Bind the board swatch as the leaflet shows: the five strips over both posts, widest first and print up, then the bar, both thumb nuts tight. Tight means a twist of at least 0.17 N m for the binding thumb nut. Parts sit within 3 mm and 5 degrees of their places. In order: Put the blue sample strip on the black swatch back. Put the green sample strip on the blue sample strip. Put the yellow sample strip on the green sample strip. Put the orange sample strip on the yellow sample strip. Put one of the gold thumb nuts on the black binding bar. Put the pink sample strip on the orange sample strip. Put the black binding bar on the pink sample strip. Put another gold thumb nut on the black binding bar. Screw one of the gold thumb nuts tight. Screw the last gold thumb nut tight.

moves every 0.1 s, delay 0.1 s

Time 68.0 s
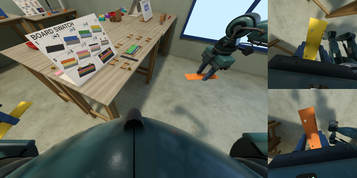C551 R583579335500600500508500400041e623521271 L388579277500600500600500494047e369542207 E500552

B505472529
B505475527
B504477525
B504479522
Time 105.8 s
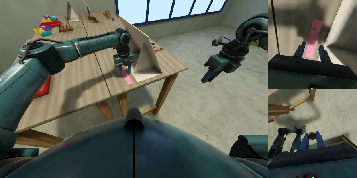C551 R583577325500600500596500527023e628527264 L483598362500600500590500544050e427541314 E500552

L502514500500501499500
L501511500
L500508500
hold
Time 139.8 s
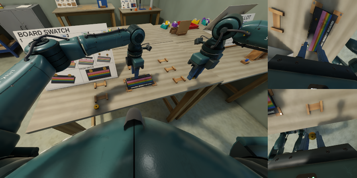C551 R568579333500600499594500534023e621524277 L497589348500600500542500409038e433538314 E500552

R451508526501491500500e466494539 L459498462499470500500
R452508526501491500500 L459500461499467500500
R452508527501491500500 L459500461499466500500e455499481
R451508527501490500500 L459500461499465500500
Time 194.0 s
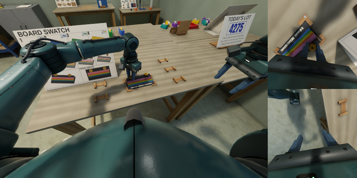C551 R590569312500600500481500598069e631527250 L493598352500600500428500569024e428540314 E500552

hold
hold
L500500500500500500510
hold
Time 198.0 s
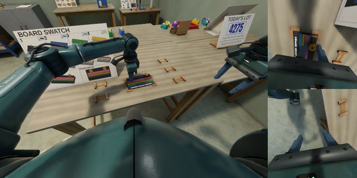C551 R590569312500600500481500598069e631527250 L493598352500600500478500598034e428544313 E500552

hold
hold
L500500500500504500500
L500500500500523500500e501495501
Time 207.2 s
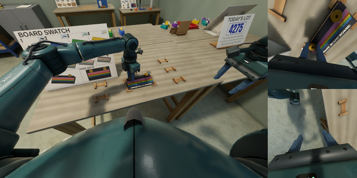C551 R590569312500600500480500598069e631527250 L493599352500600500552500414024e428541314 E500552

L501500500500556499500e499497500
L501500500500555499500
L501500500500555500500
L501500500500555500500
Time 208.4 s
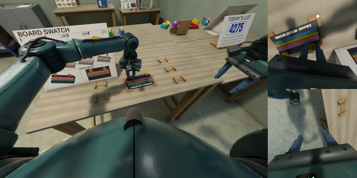C551 R590569312500600500480500598069e631527250 L493598352500600500406500535024e428540314 E500552

L500500500499533500500
hold
L500500500500502500500
hold
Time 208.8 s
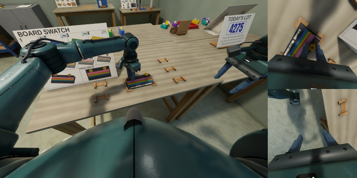C551 R590569312500600500480500598069e631527250 L493598352500600500435500576024e428540314 E500552

hold
L500499500500500500510
hold
hold
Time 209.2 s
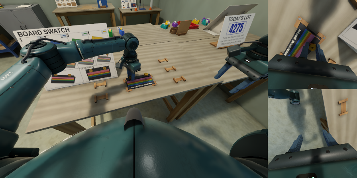C551 R590569312500600500481500598069e631527250 L493598352500600500435500576029e428540314 E500552

hold
L500501500500496500500
L500500500500477500500e500498500
L500500500500458500500
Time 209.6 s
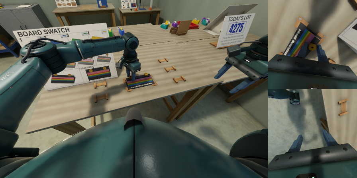C551 R590569312500600500481500598069e631527250 L493598352500600500434500575034e428540314 E500552

L500500500500449500500
L500501499500446500500e499498500
L500500500500446500500
L500499500500446501500
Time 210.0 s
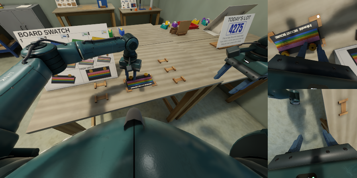C551 R590569312500600500480500598069e631527250 L493599352500600500401500515034e428540314 E500552

L500500500500446501500
L500500500500447500500
L500500500500446500500e500500500
L500500500500446500500
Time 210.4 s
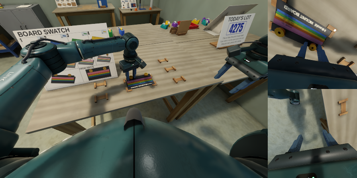C551 R590569312500600500481500598069e631527250 L493598352500600500421500439034e428541314 E500552

L500500500501446501500
L500501500500447501500e500498500
L501500500500447500500
L500499500500445500500
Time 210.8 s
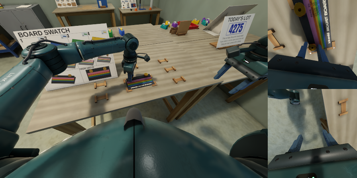C551 R590569312500600500480500598069e631527250 L493598352500600500488500401034e429540314 E500552

L500499500500446500500
L500500500500446500500
L500501500500446500500e500500500
L500501500500450500500
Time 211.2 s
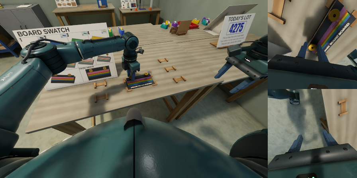C551 R590568312500600500481500598069e631527250 L493598352500600500564500423034e428541314 E500552

L500500500500469500500
L500500500500488500500
hold
L500500500500500500480
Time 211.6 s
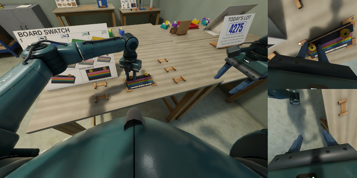C551 R590569312500600500480500598069e631527250 L493598352500600500592500462034e428542314 E500552

hold
hold
hold
L500500500500504500500
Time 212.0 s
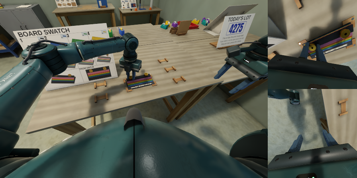C551 R590569312500600500481500598069e631527250 L493598352500600500592500462024e428542314 E500552

L500500500500520500500
L500500500500537500500
L500500500500546500500e500498500
L500500500500547500500
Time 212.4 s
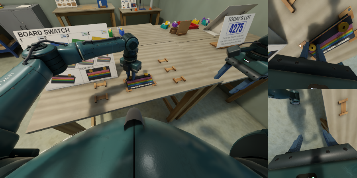C551 R590569312500600500481500598069e631527250 L493598352500600500578500438024e428542314 E500552

L500500500500547500500
L500500500500547500500e500498500
L500500500500547500500
L500500500500548500500
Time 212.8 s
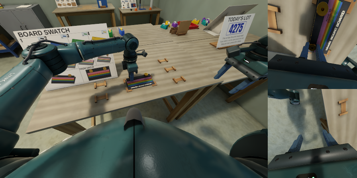C551 R590569312500600500481500598069e631527250 L493599352500600500520500402024e428541314 E500552

L500500500499547500500
L500500500499545500500e500497500
L500500500500536500500
L500500500500526500500
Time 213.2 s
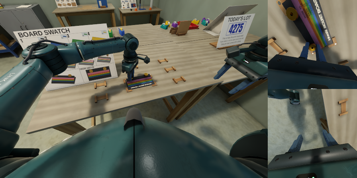C551 R590569312500600500481500598069e631527250 L493599352500600500452500412024e429541314 E500552

L500500500500521500500
L500500500500520500500
L500500500500520500500
L500500500500520500500
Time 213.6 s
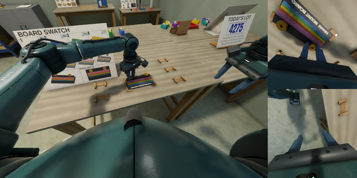C551 R590569312500600500481500598069e631527250 L493598352500600500425500434024e428540314 E500552

L500500500500520500500
L500500500500520500500
L500500501500521500500
L500500501500519500500e502496501
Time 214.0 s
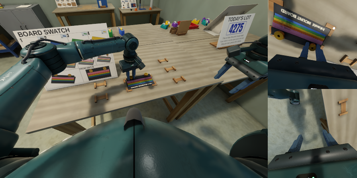C551 R590569312500600500481500598069e631527250 L493598352500600500409500459024e428541314 E500552

L500500500500512500500
L500500500500505500500
hold
hold
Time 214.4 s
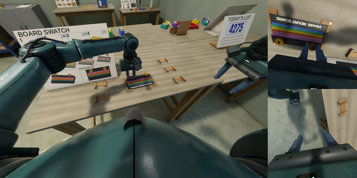C551 R590569312500600500480500598069e631527250 L493598352500600500403500476024e428540314 E500552

L500500500500505500500
L500500500500509500500
L500500500500511500500
L500500500500510500500
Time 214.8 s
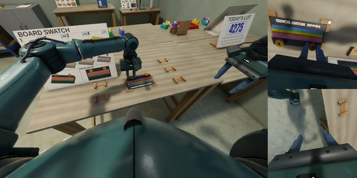C551 R590569312500600500481500598069e631527250 L493598352500600500402500482024e428540314 E500552

L500500500500506500500
hold
hold
L500500500500509500500
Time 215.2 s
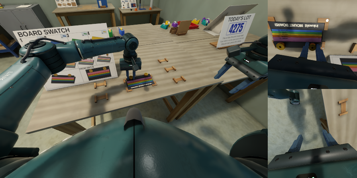C551 R590569312500600500481500598069e631527250 L493598352500600500400500491024e428540314 E500552

L500500500500517500500
L500500500500520500500
L500500500500519500500
L500500500500512500500
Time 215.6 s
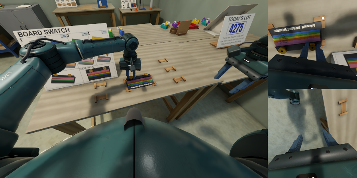C551 R590569312500600500481500598069e631527250 L493598352500600500401500511024e428540314 E500552

hold
hold
L500500500500504500500
L500500500500507500500
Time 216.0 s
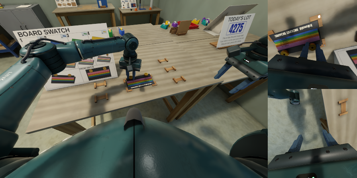C551 R590569312500600500481500598069e631527250 L493598352500600500402500521024e428540314 E500552

L500500500500509500500
L500500500500508500500
L500500500500506500500
hold
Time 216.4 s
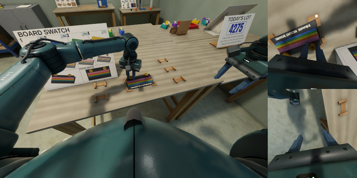C551 R590569312500600500481500598069e631527250 L493598352500600500405500531024e428540314 E500552

hold
L500500500500500500512
hold
hold
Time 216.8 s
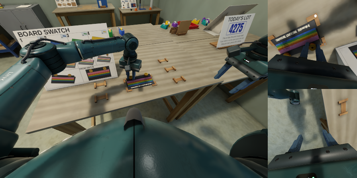C551 R590569312500600500481500598069e631527250 L493598352500600500405500533024e428540314 E500552

hold
hold
hold
L499489499
L495479498
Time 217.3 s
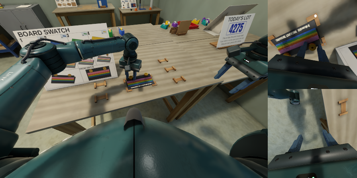C551 R590569312500600500481500598069e631527250 L493598352500600500406500533036e428540314 E500552

L484474493500499500500e482484497
Re500498499 L472475487499497500500e470484493
L462480483500495500500
L456485481500494500534
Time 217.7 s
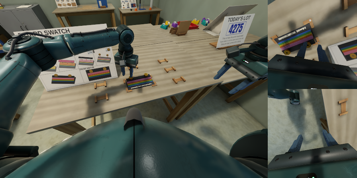C551 R590570312500600500481500598069e631527250 L486589349500600500405500531036e421535312 E500552

L453487480499494500500
L453489479499493500500
L452490478499493501500e456494473
L453490479499492501500
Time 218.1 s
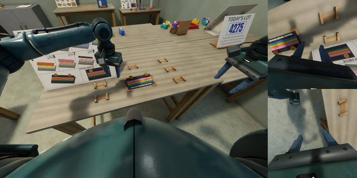C551 R590569312500600500481500598069e631526250 L467583340500600501402500522055e401533304 E500552

L454489480499492500500
L454489480500492500500
L453490479500492500500
L453490479499492501500
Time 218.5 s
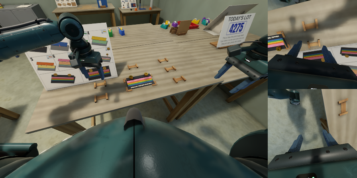C551 R590569312500600500481500598069e631526250 L447578331500600501401500510070e384531290 E500552

L453490479499492501500
L454489480500493500500e475498457
L455490480500494500500e479497457
L459491481499495501500e483501461
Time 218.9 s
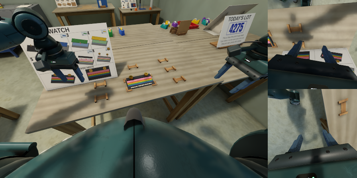C551 R590569312500600500481500598069e631526250 L426573322500600501400500499070e371531272 E500552

L464492484499496501500
L470493487499497500500
L475495489500497500500
L481496492
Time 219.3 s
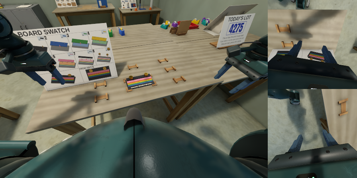C551 R590569312500600500481500598069e631526250 L411570314500600500400500492070e366532257 E500552

L490498496
hold
L500500500
hold
